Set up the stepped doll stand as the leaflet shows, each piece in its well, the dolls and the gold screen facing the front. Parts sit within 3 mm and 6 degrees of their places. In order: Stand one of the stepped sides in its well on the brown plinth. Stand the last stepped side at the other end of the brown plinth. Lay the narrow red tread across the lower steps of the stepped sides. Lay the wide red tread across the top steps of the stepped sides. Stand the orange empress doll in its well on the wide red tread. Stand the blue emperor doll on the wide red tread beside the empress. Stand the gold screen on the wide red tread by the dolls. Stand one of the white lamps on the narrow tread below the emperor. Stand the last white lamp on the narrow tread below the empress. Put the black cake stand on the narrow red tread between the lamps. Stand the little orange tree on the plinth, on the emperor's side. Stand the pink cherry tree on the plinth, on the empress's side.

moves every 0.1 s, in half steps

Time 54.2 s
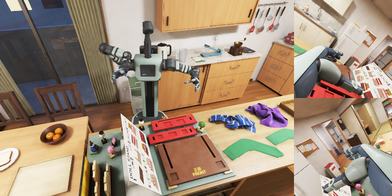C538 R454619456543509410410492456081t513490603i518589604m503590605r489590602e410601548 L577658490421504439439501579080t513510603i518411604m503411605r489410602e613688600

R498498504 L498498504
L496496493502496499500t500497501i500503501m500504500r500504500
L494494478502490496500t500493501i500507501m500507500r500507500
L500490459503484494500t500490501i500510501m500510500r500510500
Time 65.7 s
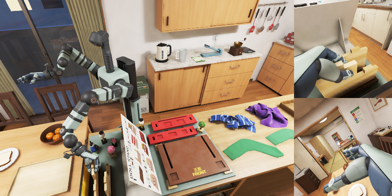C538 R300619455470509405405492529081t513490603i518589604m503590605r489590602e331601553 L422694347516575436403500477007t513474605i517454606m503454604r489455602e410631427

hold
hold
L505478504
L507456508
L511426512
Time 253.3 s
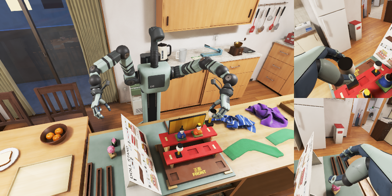C538 R435642404557577471455500411052t512507604i520572606m505572605r492534555e455589494 L582640395443582493485498599031t513484605i520441605m506440605r492464547e598615494

L507606475500490500500
L502610483498492501500e527554482
L504610486498494501500
L510608490500496500500
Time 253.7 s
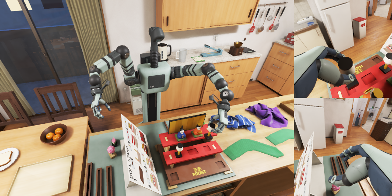C538 R435642404557577471455500411052t512507604i520572606m505572605r492534555e455589494 L585665389443581489479498598031t513484605i520441605m506440605r492464547e604625492

L514598492500496500500
L514574497
L512548500
L505522501499498498500
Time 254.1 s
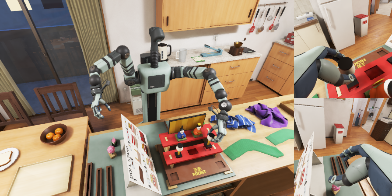C538 R435642404557577471455500411052t512507604i520572606m505572605r492534555e455589494 L587682387443581488477498597031t513484605i520441605m506440605r492464547e606633490

L502508503500498500500
hold
hold
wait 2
L498498504
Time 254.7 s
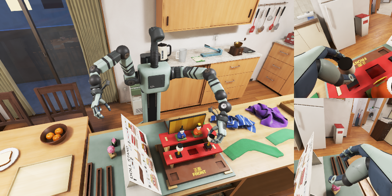C538 R435642404557577471455500411052t512507604i520572606m505572605r492534555e455589494 L588683388443581488476498597031t513484605i520441605m506440605r492464547e607633490

hold
hold
hold
L497508499499500498500
L495516499498502497500
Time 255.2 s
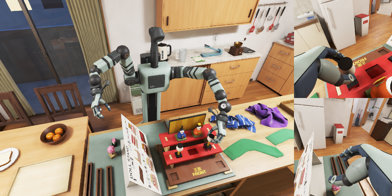C538 R435642404557577471455500411052t512507604i520572606m505572605r492534555e455589494 L587684387443582488476498597031t513484605i520441605m506440605r492464547e606634490

L495520499
L498514501
L499508503
hold
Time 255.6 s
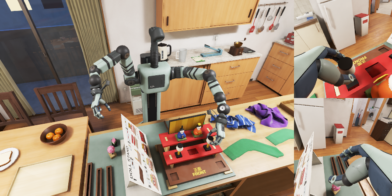C538 R435642404557577471455500411052t512507604i520572606m505572605r492534555e455589494 L587687387444582488477499597031t513484605i520441605m506440605r492464547e606635489

hold
hold
L499500503
L499504503
L499506503
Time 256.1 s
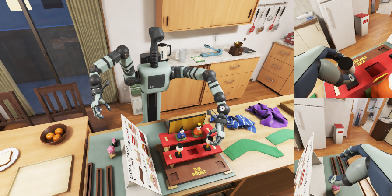C538 R435642404557577471455500411052t512507604i520572606m505572605r492534555e455589494 L587687387444582488477499597031t513484605i520441605m506440605r492464547e606635489

L501504502t500489498i500505499m500505499
Lt500496500i500502500m500502500
L499500503t500501500i500499500m500499500
hold
Li500499500m500499500
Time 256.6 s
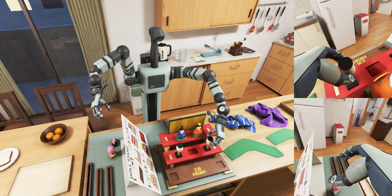C538 R435642404557577471455500411052t512507604i520572606m505572605r492534555e455589494 L587688387444582488477499597034t513486605i520440606m506439606r492464547e606636488

Lt500501500i500499500m500499500
Lt500503500i500497500m500497500
Lt500505500i499494500m500494500r500501502
Lt500503500m500496500r500501504
Lt500500499i500497500r500501505
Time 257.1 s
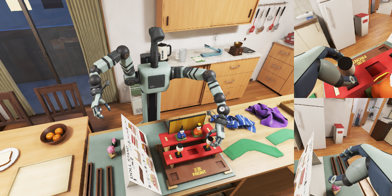C538 R435642404557577471455500411052t512507604i520572606m505572605r492534555e455589494 L587689387444582488477499597044t513490605i520434606m506433606r492465550e606636488

Lt500499500r500501505
Lr500501504
Lr500501503
hold
Lr500500501
R499502503501500502500t501498500i500501500m500502500 L500496504t500501500i500498500m500498500
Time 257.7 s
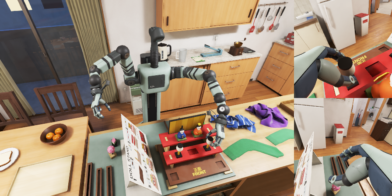C538 R435642404557577471455500411052t512507604i520572606m505572605r492534555e455589494 L587689387444582488477499597043t513489605i520433606m506433606r492466555e606636488

R499516505502496503500t501494500i500505500m500506500 L507482505t500503500i500496500m500496500
R496536509502490508500t500491500i500508500m500509500 L516466507
R493564511505482513500t500491500i500509500m500509500 L521452509
R489584513507474517500 L525446511500498500500
